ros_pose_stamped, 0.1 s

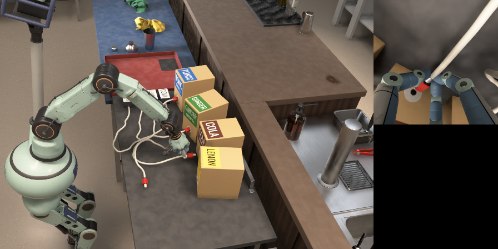R 590 -107 55, 33 4 -94, -10 99 0, 4, tips 0 -17 145, 1 3 146, -7 5 141. Base. Camera 194 -1452 1504, 21 72 -67, 97 -23 7
pose: {position: {x: 0.5900, y: -0.1068, z: 0.0551}, orientation: {x: -0.051, y: 0.984, z: 0.010, w: 0.170}}
gripper: {position: 0.0036}
thumb: {thumb_x: 0.0000, thumb_y: -0.0172, thumb_z: 0.1453}
index: {index_x: 0.0014, index_y: 0.0034, index_z: 0.1455}
middle: {middle_x: -0.0069, middle_y: 0.0048, middle_z: 0.1409}
base: {forward: 0.0000, left: 0.0000, turn_left: 0.000}

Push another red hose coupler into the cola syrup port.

pose: {position: {x: 0.5911, y: -0.1067, z: 0.0551}, orientation: {x: -0.050, y: 0.984, z: 0.010, w: 0.170}}
gripper: {position: 0.0415}
thumb: {thumb_x: 0.0000, thumb_y: 0.0172, thumb_z: 0.1205}
index: {index_x: -0.0373, index_y: -0.0214, index_z: 0.0977}
middle: {middle_x: 0.0227, middle_y: -0.0134, middle_z: 0.1111}
base: {forward: 0.0001, left: 0.0000, turn_left: 0.000}
